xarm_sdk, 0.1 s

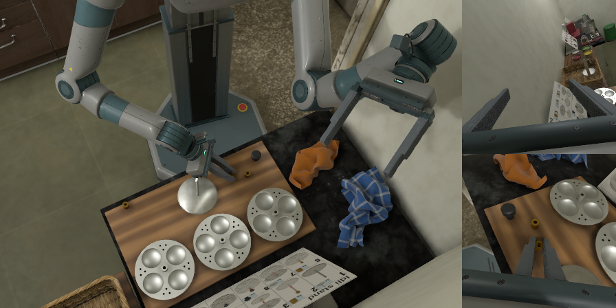R 456 -62 32, 30 58 -76, 89 -46 0, 17. L 706 78 600, 56 -77 -29, -81 -44 -40, 128. Camera 973 -290 1355, -40 17 -90, 31 95 4
right.set_servo_cartesian([456.0, -62.5, 32.5, 179.8, -40.9, 62.6])
right.set_gripper_position(110)
left.set_servo_cartesian([706.4, 77.9, 599.7, -126.5, -60.5, -111.3])
left.set_gripper_position(850)

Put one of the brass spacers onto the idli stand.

right.set_servo_cartesian([457.4, -67.0, 51.1, 179.9, -40.9, 61.8])
right.set_gripper_position(1)
left.set_servo_cartesian([706.5, 78.0, 599.7, -126.5, -60.5, -111.3])
